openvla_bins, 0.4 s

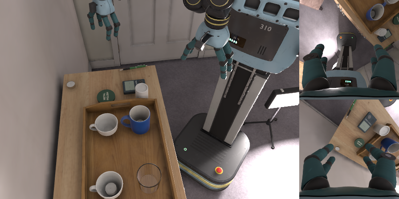R -176 -270 960, -8 66 75, 72 56 -41, 73, tips 19 -44 131, 19 45 131, -19 45 131, -19 -45 131. L 168 -112 736, 0 62 78, -81 -47 37, 112, tips 19 66 131, 19 -66 131, -19 -66 131, -19 66 131. Camera 873, 0 -62 -78

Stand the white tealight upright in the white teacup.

78 165 158 113 132 165 135 128 131 128 128 126 128 128 126 128 128 130 128 128 127 128 128 128 128 255 128 128 128 128 128 128 128 128 128 128 128 128
